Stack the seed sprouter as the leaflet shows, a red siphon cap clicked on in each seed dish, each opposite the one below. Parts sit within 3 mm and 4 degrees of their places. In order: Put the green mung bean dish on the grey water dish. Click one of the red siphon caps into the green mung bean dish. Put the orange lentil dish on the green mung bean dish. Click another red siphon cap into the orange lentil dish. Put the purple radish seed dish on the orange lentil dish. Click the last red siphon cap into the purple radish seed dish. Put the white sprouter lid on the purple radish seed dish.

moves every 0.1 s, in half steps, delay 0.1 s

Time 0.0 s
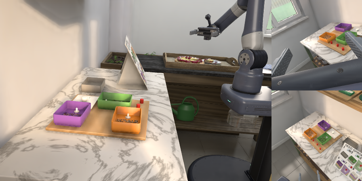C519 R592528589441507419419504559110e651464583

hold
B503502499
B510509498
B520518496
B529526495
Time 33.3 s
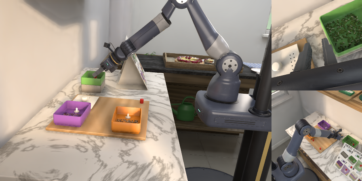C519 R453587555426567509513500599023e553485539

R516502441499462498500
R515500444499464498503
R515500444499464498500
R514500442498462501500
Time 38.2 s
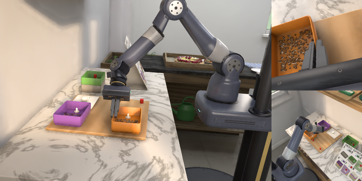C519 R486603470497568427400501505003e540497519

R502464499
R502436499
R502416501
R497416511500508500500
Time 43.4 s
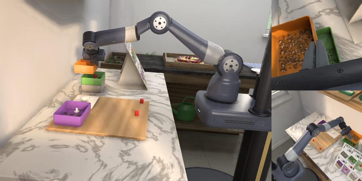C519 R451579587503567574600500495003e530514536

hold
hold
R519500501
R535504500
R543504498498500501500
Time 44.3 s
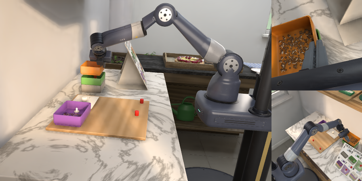C519 R461582587503568573600501495003e535505536

R502510499
R502510499
R502510499
R502510501
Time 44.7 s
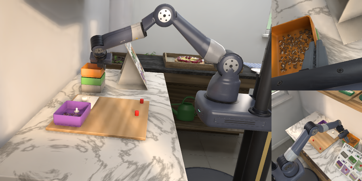C519 R461585586503569573600500495003e534506536

R502510501
R502506499
R502502499
hold
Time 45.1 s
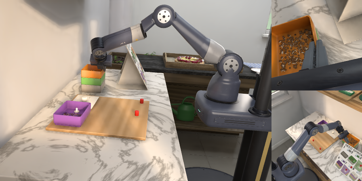C519 R461586587503568573600501495003e534507536

hold
R502502499498500501515
hold
hold
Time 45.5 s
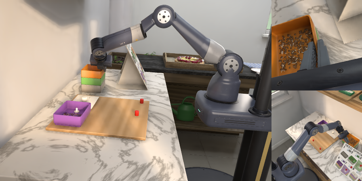C519 R461587586503568573600501495016e534507536

R502498501500500500500
hold
hold
R502474501
R502448499
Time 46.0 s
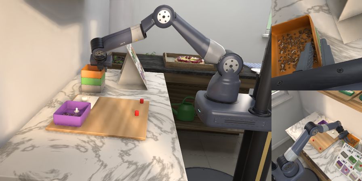C519 R461585586503568573600500495018e534506536

R505430490498494501500
R512432476498488501505
R523458450496478499500
R535492427493468498507
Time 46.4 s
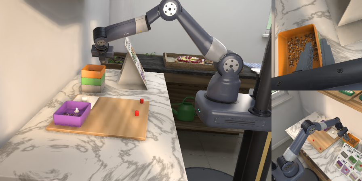C519 R463573583498569572600501501022e539499535

R549514417491464498500
R559524416492466500500
R567530422491470498500
R575534426493474498504
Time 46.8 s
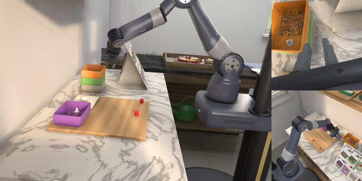C519 R474577565481573566596501527025e551485528

R579538434495476497500
R582540437495478497500
R583542441493480498500
R583542443495482497504
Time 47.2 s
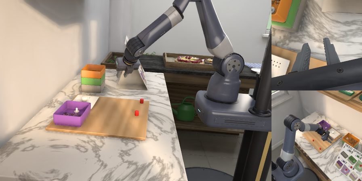C519 R490585551471576559590500543029e561478523

R582542445495482497500
R575538449495484497500
R566534456497486497500
R554528464498488499500
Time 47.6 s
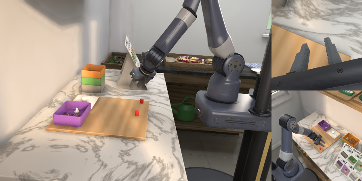C519 R507594539465578552584500555033e567475518

R540520474498492499500
R529512483498494499500
R514506492
hold
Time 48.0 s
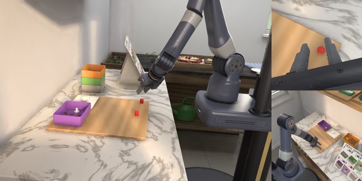C519 R515598534463579549580501560033e568474515

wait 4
R501500502
hold
R501500502
hold
hold
R502516501
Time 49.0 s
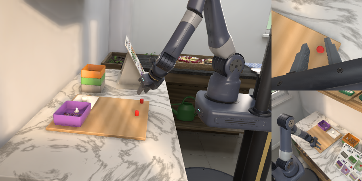C519 R515598534463579549580500560033e568474515

R504534499
R502542499
R501538502
R501532502
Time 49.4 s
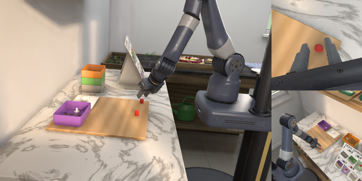C519 R515605534463579549580500560033e561479512

R501524502
R501512502
hold
hold
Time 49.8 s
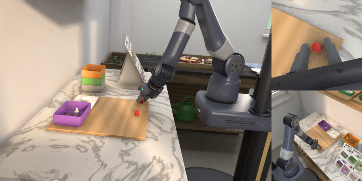C519 R515610534463579549580500560033e557482512

R502498501500500500467
hold
hold
hold
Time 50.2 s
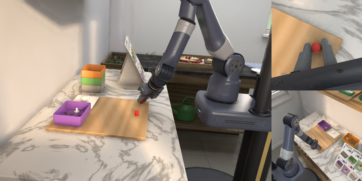C519 R515609534463579549580500560018e557482512

hold
hold
R500496500
R498476501
R493454506500502500500
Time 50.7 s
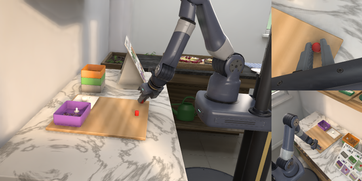C519 R515609534463579549580500560017e558482512

R475440520500508500500
R452436535500516500500
R436436544500520500500
R428438548500520500500
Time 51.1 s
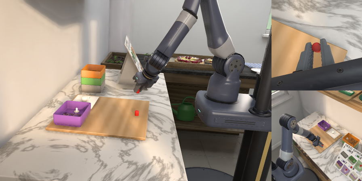C519 R506594540468579553586500551017e566475518

R425440551500522500500
R425442551500522500500
R425448551502522501500
R423452551502524501500
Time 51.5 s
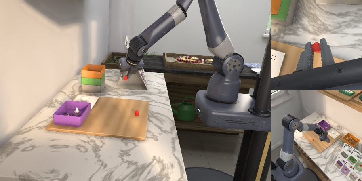C519 R491583549476579556592500539017e564476522

R418460555501524502500
R418466555500524500500
R420474554502524499500
R421482552502522501500
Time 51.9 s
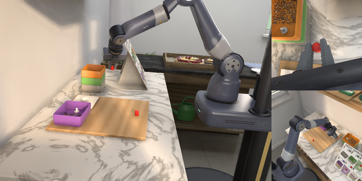C519 R473575561488579560598499521017e554483526

R427490548501522502500
R432494545501520502500
R439496541501518502500
R446500536501516502500
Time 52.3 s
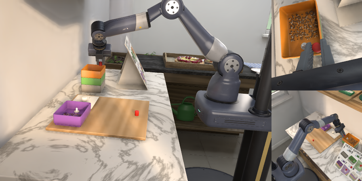C519 R456573572499579561600500503017e537501532

R456512529501512502500
R467524522502510501500
R483528513
R495526506
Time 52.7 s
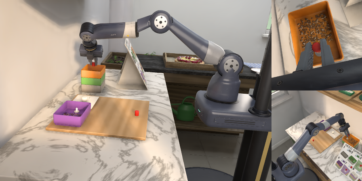C519 R448578577503579562600500495017e529515534

R502514501
hold
hold
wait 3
R502496499
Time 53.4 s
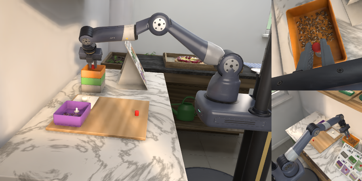C519 R448580577503578562600500496017e529515534

hold
hold
hold
R499508496
R498516492
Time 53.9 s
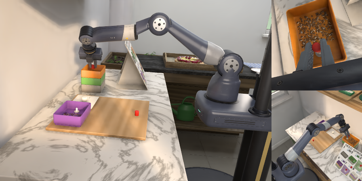C519 R448580577503578562600500496017e529515534

R498516492
R499514496
R499516498498500501500
R500520500
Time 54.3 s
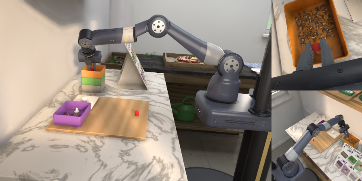C519 R447585575503579562600500496017e528518534

R502518501
R502516501
R502510499
hold
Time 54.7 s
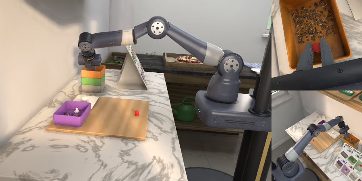C519 R447588575503579561600500495017e527519534

hold
hold
R502506501
R502514501
R502516501
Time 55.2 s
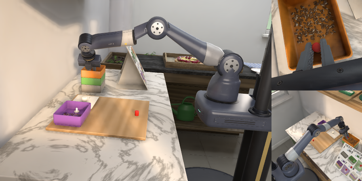C519 R447589575502579562600501495017e527520534

R502518499
R502518499
R502516499
R502510501
R502502501
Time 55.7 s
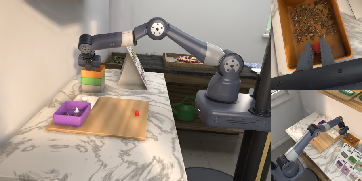C519 R447589575502578562600501495017e527520534

R502496501
R502492501
R502490499
hold
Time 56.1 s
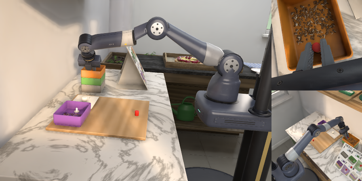C519 R447589575503579561600500496017e527520534

hold
hold
R502502501
R502506501500500500510
R501506502500500500507
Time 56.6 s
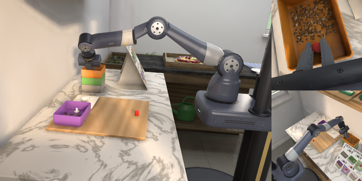C519 R447589575503579561600500495017e527519534

hold
hold
hold
hold
R502474501
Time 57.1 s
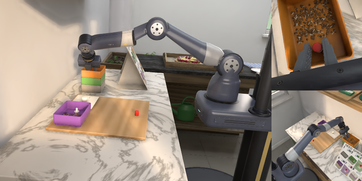C519 R447590575503579561600500495024e527520534

R503450495502498499500
R503438474502488501500
R503442447504478501500
R504458428506470500500
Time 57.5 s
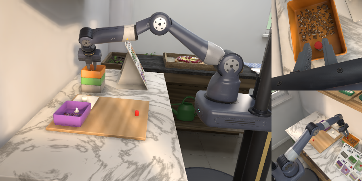C519 R447578570497578563600501504024e531511530

R503478418506464500500
R502488414507462502500
R504490412507462502500
R504492412507462502500
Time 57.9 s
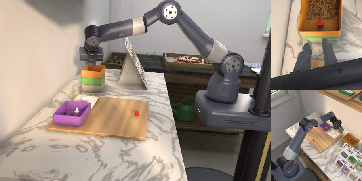C519 R448575551479574564595500531024e538500521

R502494414507462502500
R503498416505464503500
R504500413506464505500
R504504412506462505500
